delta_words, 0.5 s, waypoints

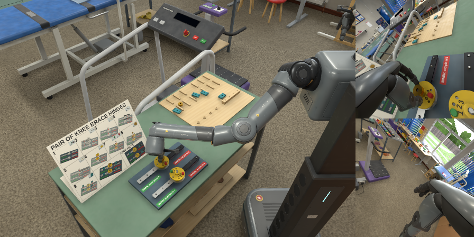R 821 667 1303, 1 100 0, 34 0 94, 96, tips 17 -13 122, 29 106 123, 6 107 125, -18 107 121. L -78 1056 828, 1 100 -1, 7 -1 -100, 16, tips 15 -23 124, 25 -67 125, 6 -45 64, -13 -42 57. Base. Camera 1142, 0 70 72, 100 0 0

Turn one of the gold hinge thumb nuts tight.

R right 1 tipaway 0 L right 2 up 1 near 4 ccw 59 open 4t501502500i500496500m500500506r500502506 B500500500
